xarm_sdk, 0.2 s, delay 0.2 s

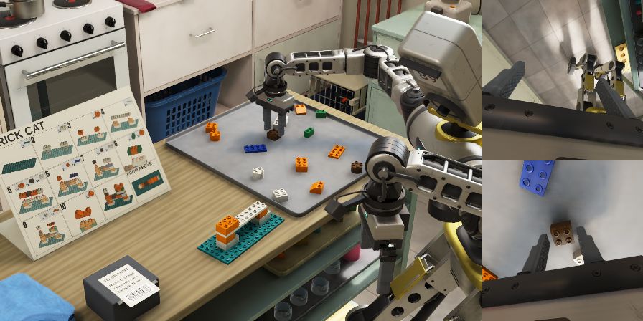R 367 -558 35, 0 0 -100, 67 -74 0, 43. L 319 377 283, 0 0 -100, 0 -100 0, 110. Base. Camera 631 1316 1081, -7 -85 -52, -100 9 0
right.set_servo_cartesian([367.3, -557.8, 34.6, -180.0, 0.1, 42.2])
right.set_gripper_position(335)
left.set_servo_cartesian([318.6, 377.4, 282.9, 180.0, 0.0, 0.0])
left.set_gripper_position(850)
base.move(0.0, 0.0, 0.0)

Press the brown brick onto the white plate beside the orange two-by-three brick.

right.set_servo_cartesian([367.7, -558.0, 21.5, -180.0, 0.1, 42.2])
base.move(0.2, 0.1, 0.0)
